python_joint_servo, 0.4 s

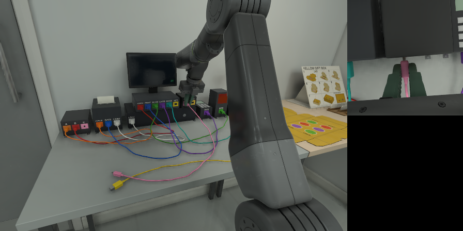R joints 4 41 63 2 55 -6, 713 -103 914, 34 1 -94, 3 -100 1, 11. Torso joints 330. Base. Camera -60 241 1195, 87 -31 -39, -32 -95 3
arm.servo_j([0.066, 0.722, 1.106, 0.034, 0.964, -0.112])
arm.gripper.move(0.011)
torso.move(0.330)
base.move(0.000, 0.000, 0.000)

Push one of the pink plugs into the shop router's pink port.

arm.servo_j([0.063, 0.764, 1.034, 0.034, 0.981, -0.109])
arm.gripper.move(0.000)
base.move(-0.001, 0.000, 0.000)
